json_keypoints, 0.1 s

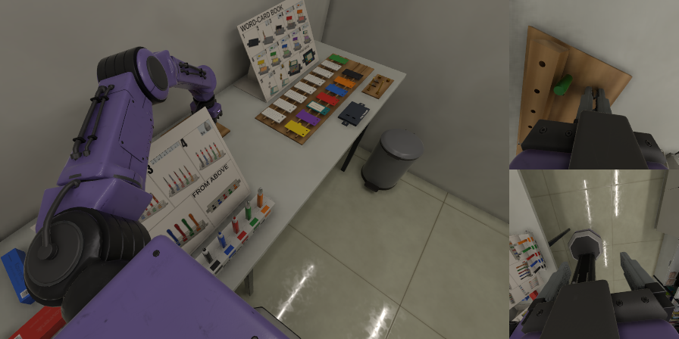R 380 -188 416, 0 0 -100, 0 -100 0, 94. L 539 559 22, -1 0 -100, 20 -98 0, 11. Base. Head 36 54. Camera 109 43 671, 47 35 -81, 59 -81 0
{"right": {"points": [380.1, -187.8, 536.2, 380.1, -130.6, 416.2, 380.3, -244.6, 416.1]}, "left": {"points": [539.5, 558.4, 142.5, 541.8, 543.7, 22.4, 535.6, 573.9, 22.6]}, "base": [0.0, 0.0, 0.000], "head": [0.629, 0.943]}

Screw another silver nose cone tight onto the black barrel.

{"left": {"points": [543.2, 556.3, 173.1, 544.9, 546.5, 53.1, 540.5, 566.1, 53.1]}, "base": [0.1, -0.1, 0.000], "head": [0.626, 0.941]}
